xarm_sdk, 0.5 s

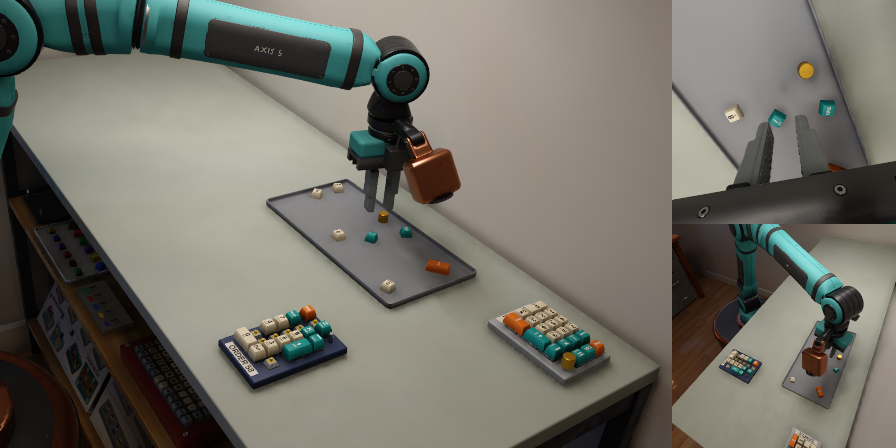R 764 -273 68, -1 -1 -100, 99 -12 -1, 23. Camera 138 -1164 658, 45 73 -51, 87 -48 8
arm.set_servo_cartesian([764.2, -272.8, 67.6, -179.5, 0.4, 82.9])
arm.set_gripper_position(178)

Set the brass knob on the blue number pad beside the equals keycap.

arm.set_servo_cartesian([802.2, -235.5, 40.0, -179.9, -0.1, 95.4])
